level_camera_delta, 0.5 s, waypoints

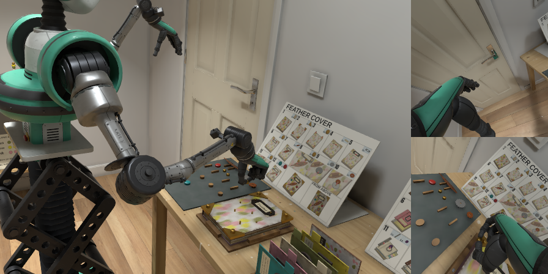R 175 584 1053, -2 100 0, 70 1 72, 2, tips 18 34 106, 19 57 108, 6 45 63, -10 42 56, -22 41 51. L -141 268 1569, 0 100 0, -81 0 -58, 96, tips 15 12 123, 21 -106 124, 4 -106 125, -13 -107 122, -28 -104 102. Base. Camera 651, 2 38 93, 100 -7 0

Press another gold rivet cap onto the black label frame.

R525508448500503500498t501507496i501492496m500500500r500501500l500501500 L500500500 B500500500
